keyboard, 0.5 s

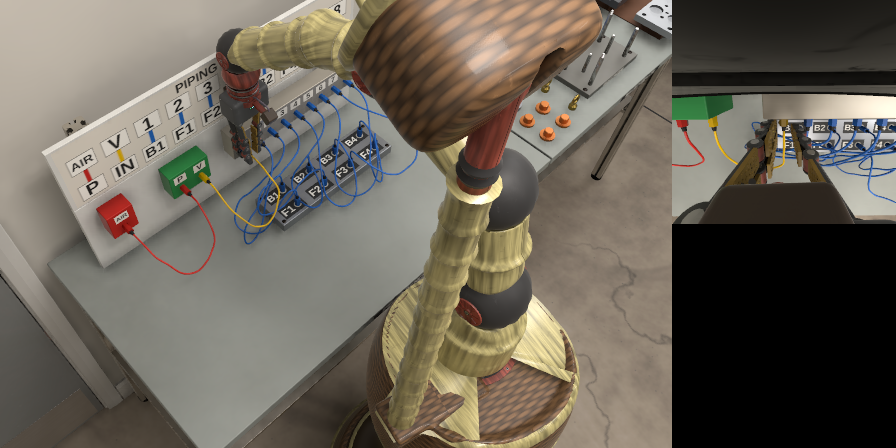R -161 1116 958, -1 100 1, 70 0 72, 23. Base. Camera 1287, 2 83 56, 100 -2 0

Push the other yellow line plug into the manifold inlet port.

> d56 r61 s59 z40
